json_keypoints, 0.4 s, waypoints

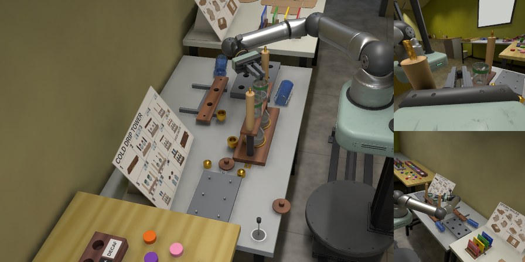R 440 17 261, -69 72 -3, 72 70 0, 13. Camera 178 1348 1217, 28 -69 -67, -95 -30 -8
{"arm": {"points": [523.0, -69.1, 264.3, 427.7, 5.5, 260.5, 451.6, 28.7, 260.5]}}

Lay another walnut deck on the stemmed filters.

{"arm": {"points": [523.0, -69.1, 260.2, 421.5, -0.4, 256.4, 457.7, 34.6, 256.4]}}
